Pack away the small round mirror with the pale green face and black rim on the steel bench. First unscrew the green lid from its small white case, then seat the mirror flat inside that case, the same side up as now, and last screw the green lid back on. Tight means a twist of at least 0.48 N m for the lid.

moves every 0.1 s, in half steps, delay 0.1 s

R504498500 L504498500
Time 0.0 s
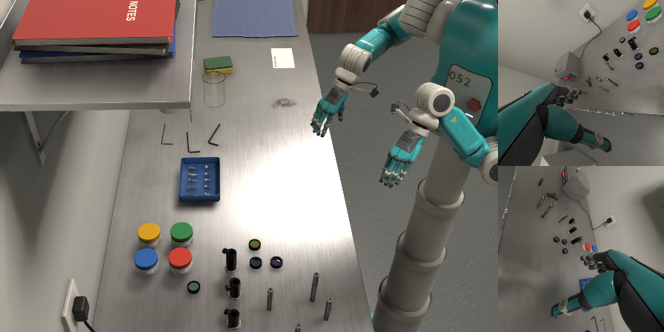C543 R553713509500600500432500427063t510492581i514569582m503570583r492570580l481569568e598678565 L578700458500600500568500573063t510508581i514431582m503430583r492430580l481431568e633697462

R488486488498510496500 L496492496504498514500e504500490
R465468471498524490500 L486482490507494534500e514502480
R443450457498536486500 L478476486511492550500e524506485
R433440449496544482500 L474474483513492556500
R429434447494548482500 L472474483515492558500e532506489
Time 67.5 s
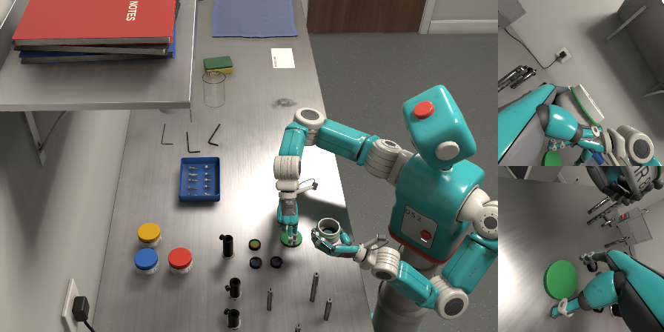C543 R531770476500600501504501400063t510492581i516568583m504570583r493527543l486525539e545742543 L547743456445460573580500561039t510492583i515437584m503447584r491444581l481443572e624789442

R510512500498500502500
R512520500 Li498518501m500515496r500499500
R508522500 Lr500495500
R504516500 Li499518501r500497500
Li499517501m501514496r501506499
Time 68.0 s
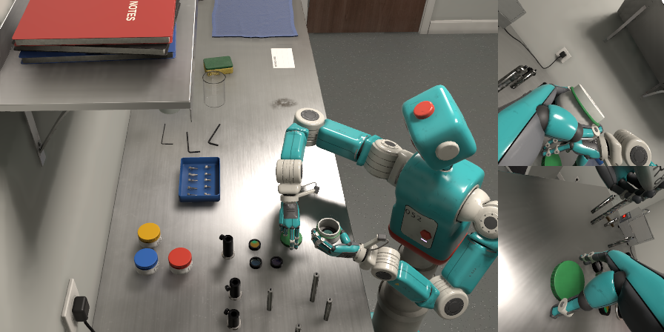C543 R532774476500600500504500400063t510492581i516568583m504570583r493527543l486525539e545743544 L547743457445460573580500561039t511492583i514437584m502448584r491444580l481443572e624789442

Lr501506500
hold
Rt500508501i500497500m500495500 Li499518501m500515496r500498500
Ri500497500
Ri500498500m500495500 Lr500501500
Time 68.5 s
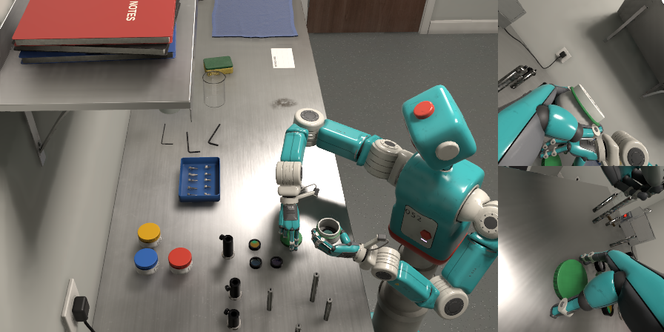C543 R532775476500600500504500400063t510494582i516567583m504569583r493527543l486525539e545743544 L547743456445460573580500561039t511492583i514437584m503448584r492445580l481443572e624789442

Rt500504500m500495500 Lt501467492r500504500
Rt500505500i500502499m500495500
Ri500505499m500495500 Li500518501m501515495r500501500
Rt500501500i500506498m500499500 Lr500499500
Rt500509500i500501500m500495500
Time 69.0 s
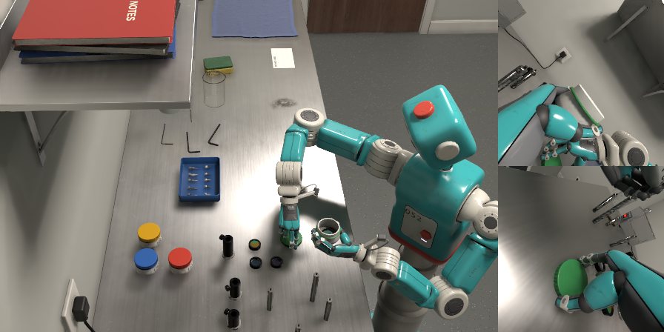C543 R532775476500600500504500400052t510501582i515565584m504562583r493527543l486525539e545743544 L547743456445460573580500561039t510492583i514437584m502448584r491445581l481443572e624789442

Rt500518499i500495501m500491499r500500498l500501499 Lr500502500
Rt501524498i500491502m500488499l501500498 Li499516501m501514496r501506499
Rt500521497m500486498l501500498 Li499517501m501515496r501503500
Rt500522497i499492501m500484498r500500498l501500498 Li499518501r500498500
R504500500
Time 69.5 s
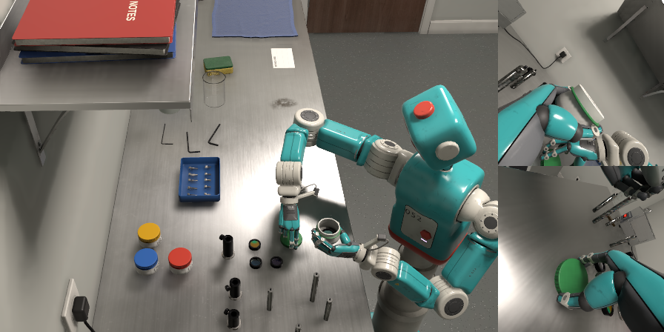C543 R532775476500600500504500400049t511504582i516563584m504563582r493527541l486526537e545743544 L547743456445460573580500561039t510492583i514438584m503448584r491446580l481443572e624789442

Rr500500498l500500498 Lr500501500
Li498516501m500514496r501506499
R502494500
R502474500r500500498l500501499 Li499518501m501515496r500499500
R504452500500498498500 Lm501515495r500497500
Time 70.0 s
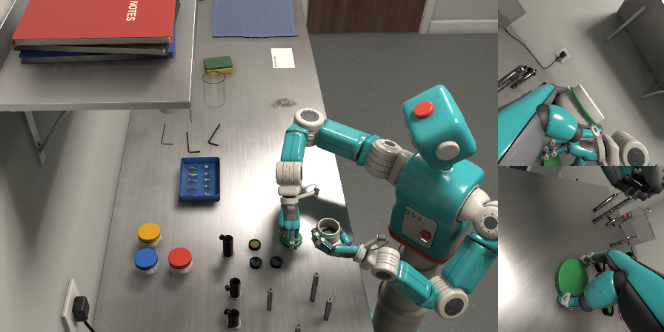C543 R532775476500600500504500400048t510504582i515562584m504562582r493527539l486526535e545743544 L547743456445460573580500561039t510492583i514437584m502447584r491446580l481443572e624789442

R504438500500492498500 Lr500499500
R504430498500484500500 Lr500504500
R506420496500468500500e491464472 Li498516501m501514496r501506499
R508412494500452500500 Lt503467492i498518501m501515496r500503500
R510408492500440502500 Lr500498500
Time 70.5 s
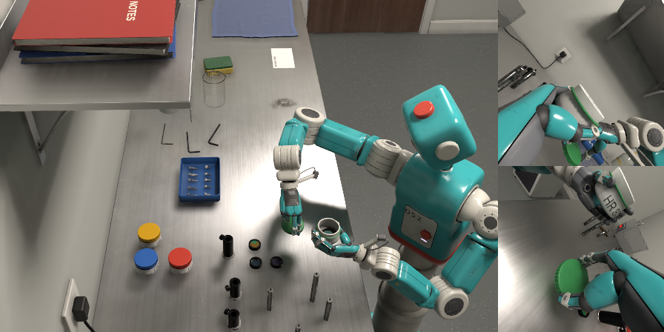C543 R532759475501600500516500401048t510504582i515562584m504562582r493527537l486527534e544738541 L547743456445460573580500561039t510492583i514437584m503448584r491446580l481443572e624789442

R510408492500434500500
R510410492500432500500
R512414488500434500500 Lt502467492i499517501m500514496r501506499
R522430478500434500500
R533448467500434500500 Li499518501m500515495r500502500
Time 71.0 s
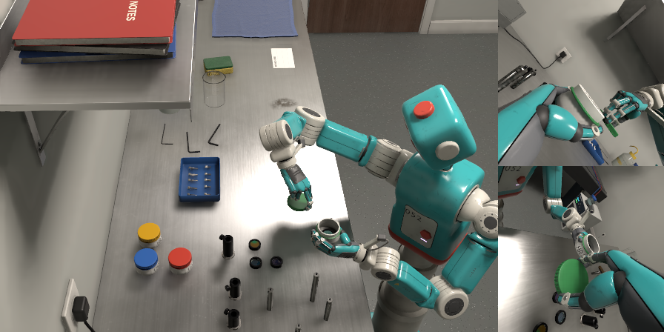C543 R534736473500600500567500426048t510504582i515562584m504562583r493527537l486527534e541726525 L547743456445460573580500561040t511492583i514437584m503447584r491445580l481443572e624789442

R543470451500434500500 Lr500497500
R549486441500436500500e528470407
R549498445500444500500e536464423 Lr500501500
R543502455500454502500e545458435 Lt501467492i499516501m501513496r501506500
R533504469500468502500e539468451
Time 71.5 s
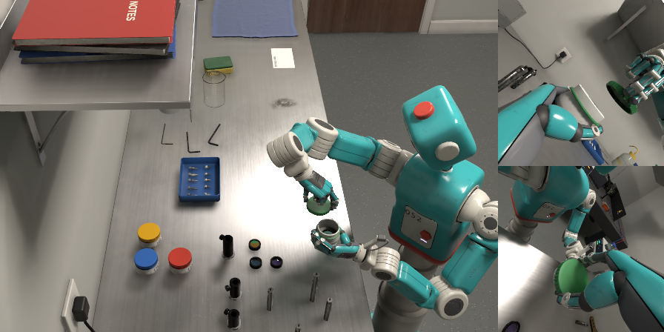C543 R545728459501600500598499478048t510504582i515562584m504562583r493527537l486527534e549714500 L547743456445460573580500561039t510492583i513438584m502448584r491444580l481443572e624789442

R520502484498484502500e523486470 Li500518501m501515496r500501500
Lr500497500
hold
Lr500503500
Li499516501m501514496r501506499
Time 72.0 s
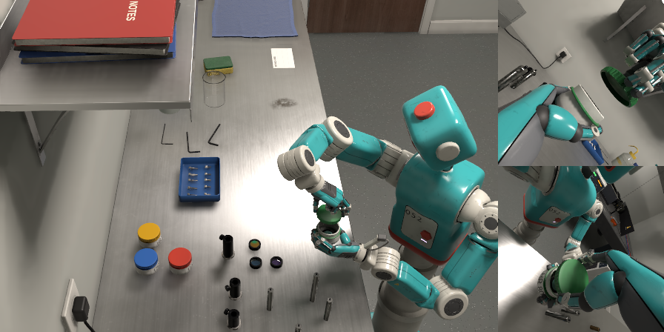C543 R548729456500600500599500489048t510504582i515562584m504562583r493527537l486527534e552712497 L547743456445460573580500561039t510492583i514437584m502447584r491443580l481443572e624790442

hold
Li499518501m501515496r500499500
R506502504
hold
Lt503467492r500504500
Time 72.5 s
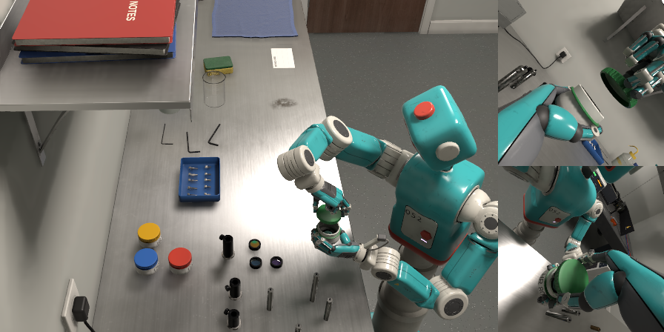C543 R548729456500600500599500489048t510504582i515562584m504562583r493527537l486527534e552712498 L547743456445460573580500561039t510492583i514437584m503447584r491444580l481443572e624790442

hold
Lm501515495r500502500
Lr500498500
R508504498
R512512492 Li498518501r501500500
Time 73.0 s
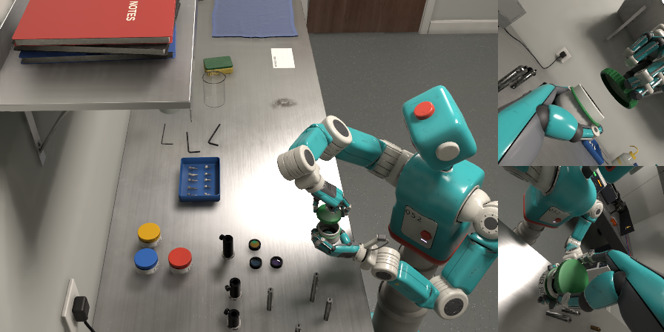C543 R548729456500600500599500489048t510504582i515562584m504562583r493527537l486527534e552712498 L547743456445460573580500561039t510492583i515437584m503447584r491444580l481443572e624790442

R514518490 Li498517501m500514496r501506499
R510520492t499522496i499494501r500501500l500501500
R508516498 Li499518501m500515496r500501500
Lr500496500
R504502502500500500500
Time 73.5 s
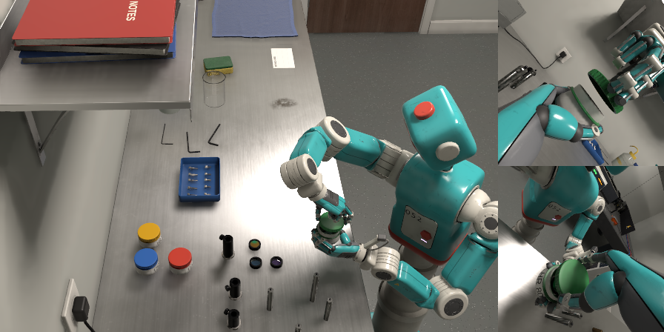C543 R549733454500600500599500489048t509504582i515563584m504563582r493528538l486527534e551713498 L547743456445460573580500561039t511492583i514437584m503447584r491445580l481443572e624790442

Lr500502500
Li498516501m501514496r501506500
hold
Rt502522497r500501499 Li499518501m500515496r500501500
R504504502504500498500 Lm500515495r500498500
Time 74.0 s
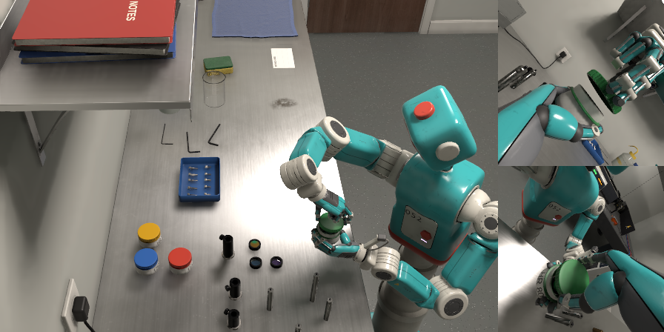C543 R549733454500600500599500489048t509504582i515563584m504563582r493528537l486528534e551713498 L547743456445460573580500561039t511492583i514437584m503447584r492445580l481443572e624790442

R500512504510500494500e492520482
R500518504512500494500e488526482 Lr500502500
R502518502506500496500 Li499516501m501514496r501506499
R504514502502516498500 Li499518501m501515496r500504500
R506506504500542500500e479514534 Lr500499500
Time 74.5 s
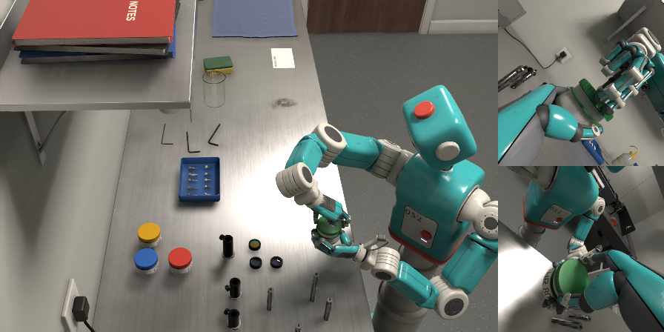C543 R549737454504600506599497485049t510504582i515562584m504562582r494529537l486528534e548717498 L547743456444460573580500561039t510492583i514438584m503448584r491446580l481443572e624789442

R506502504500568502500e471522553 Lr500497500
R506500504498588502500e473524567 Lr500499500
R506500502498598502500 Lr501503500
R508500502500602502500 Lt502467492i499516501m500514496r501506499
R508498500500602500500 Li499518501r500503500
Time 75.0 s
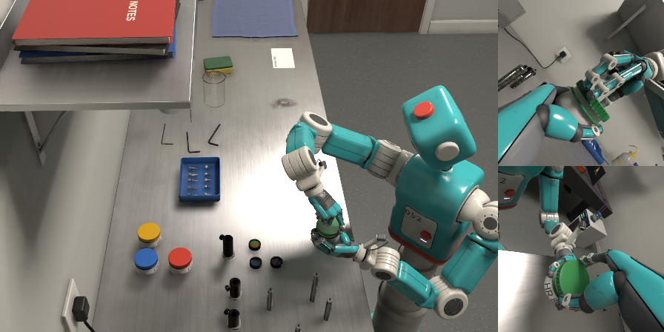C543 R549738455505600502568498427048t509504582i515562584m504562582r494529537l486528534e543720512 L547743457445460573580500560039t510492583i514437584m503448584r492445580l481443572e624790442

R508500500498602500500 Lm501515495r500499500
R508500498498602500500t504522497
R506500498500602500500
R506500498500602500500e516474504 Lr500504500
R506502498500602502500e510480486
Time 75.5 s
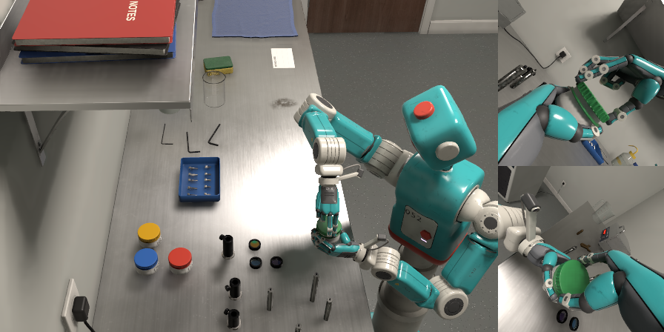C543 R550738454504600497485498401048t510504582i515562584m504563582r494529537l486528534e546716525 L547743457445460573580500560039t510492583i514437584m503448584r491444580l481443572e624790442

R504500498500602502500e509480468
R504500498498604500500 Lr500497500
R504500498498604500500e521468444
R504500498500602502500 Lr501500500
R504500498500596500500 Lt503467492i498516501m500513496r501506499
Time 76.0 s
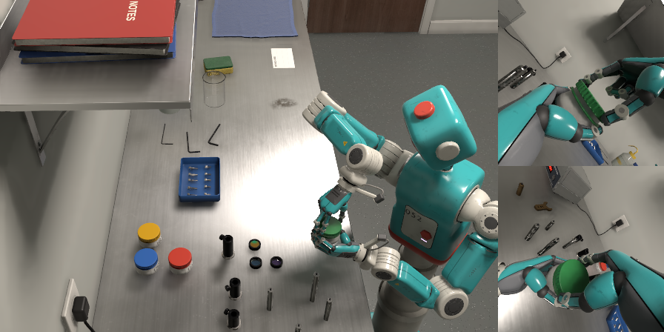C543 R550738453498600495409496459048t511505582i515563584m504563582r494529537l486528534e552708514 L547743457445460573580500561039t510492583i514438584m503448584r491443581l481443572e624789442

R504500498500586500500
R504500500500562500500t501511500i499497501m500491500 Li499517501m500515496r500501500
Rt499500500i500499500m500499500 Lt503466492i499518501r500497500
R504500502502508500500t500498500i500501500m500502500
Rt500496500m500504500 Lr500503500
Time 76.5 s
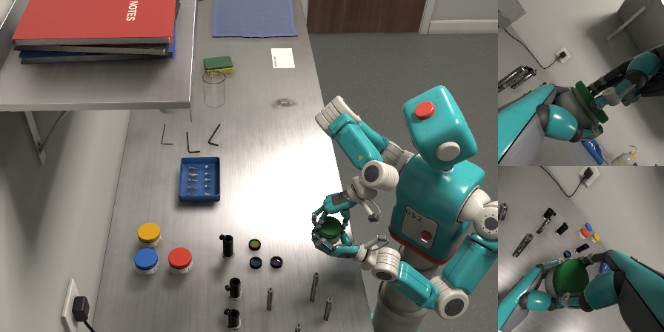C543 R550738453495600496400495502051t510503582i516564584m504565583r494529537l486528534e557704506 L548743456445460573580500561040t510492583i514437584m503448584r491443580l481443572e624789442

Rt500488499i500502500m500506500r500500501l500500501 Lt503467492i499516501m500513496r501506499
Rt500488498i500504499r500498502l500499502 Lt504466492i499518501m500515496r500504500
Rt500493499i500505499m500502500r500499503l501498503 Lm500515495r500499500
Ri499505498r500498503l500499503
R502494504500492500500i500502499r500499504
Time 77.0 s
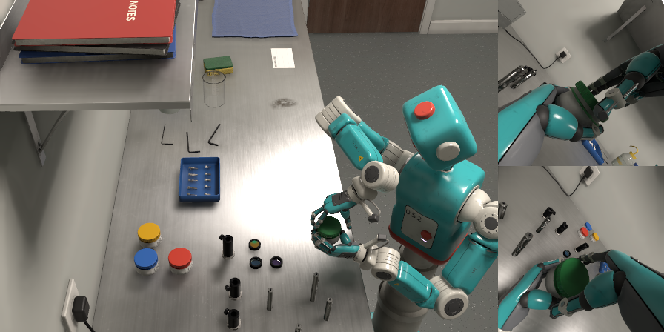C543 R550738453495600496400495502063t510492581i516568583m504570583r494527539l486526536e557704506 L547743456445460573580500561039t511492583i514437584m502448584r491445580l481443572e624789442

R498484506500478500500l500500502 Lr501503500
R498482506500458500500r500500502
R500490504498442500500
R502496502500424500500r500500501e471524545 Lt502466492r500500501
R502498502500408500500
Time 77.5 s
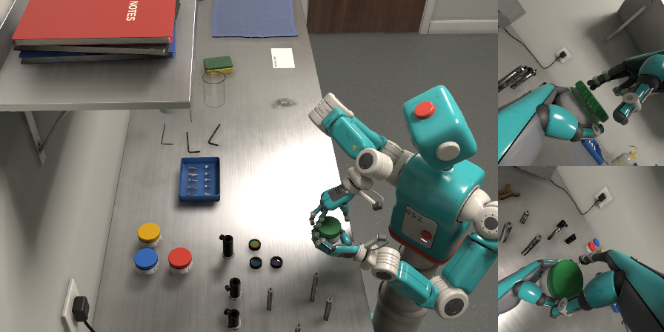C543 R549736454498600495408496461063t510492581i516567583m504570583r494526543l486526539e552707514 L547743456445460573580500561040t511492583i514437584m502448584r492445581l481443572e624789442

R502500502500400500500 Lt501466491r500501500
R502500500500398500500 Lr500503499
R502500500500396500500
R502498500500396502500e478540512 Lr500501500
R502498500500396502500 Lr500499500
